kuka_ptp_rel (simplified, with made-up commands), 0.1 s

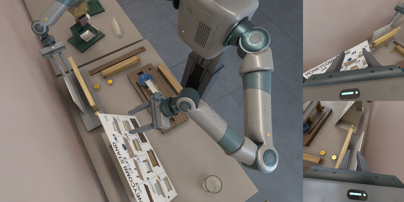R joints 85 55 -107 61 -36 65 -103, 696 -403 253, 12 66 -74, 99 -5 11, 27. L joints 64 48 -53 132 -125 75 40, 618 133 440, 63 -44 -64, -58 -82 0, 73. Torso joints 922. Base. Camera 728 370 1178, -28 -32 -91, -76 65 1

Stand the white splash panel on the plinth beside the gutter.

R: PTP_REL {A1 -0.60, A2 -0.95, A3 0.31, A4 -2.87, A5 0.94, A6 1.45, A7 0.42}
